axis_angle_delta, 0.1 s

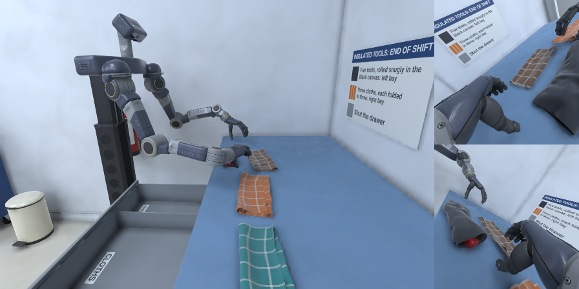R 613 -183 879, 28 55 -78, 42 66 62, 56, tips 15 14 125, 21 85 126, 4 85 125, -12 85 122, -27 86 110. L 597 200 890, 24 -27 -93, -85 40 -34, 82, tips 14 1 125, 21 -95 126, 4 -95 125, -12 -95 122, -27 -95 107. Base. Camera 631 -1213 1282, -12 95 -30, 99 11 -4

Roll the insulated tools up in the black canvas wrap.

right position: -1.5 0.8 -0.2; rotation: 0.74 -0.47 0.49 2.0; gripper: 5.4; thumb: 0.0 -0.2 0.0; index: 0.0 -0.3 0.0; middle: 0.0 -0.3 0.0; ring: 0.0 -0.2 0.0; little: 0.0 -0.1 0.0
left position: -0.9 -1.5 0.5; rotation: 0.00 0.61 0.80 5.0; thumb: 0.0 0.0 0.0; index: 0.0 0.0 0.0; middle: 0.0 -0.1 0.0; ring: 0.0 -0.1 0.0; little: 0.0 -0.1 0.0
base: 0.0 0.0 0.0
